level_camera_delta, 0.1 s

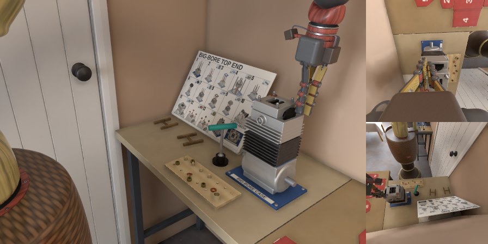R 304 302 710, -4 100 6, -81 1 -58, 1. Base. Camera 562, 0 44 90, 100 0 0

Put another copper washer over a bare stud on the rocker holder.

R502491499500500500499
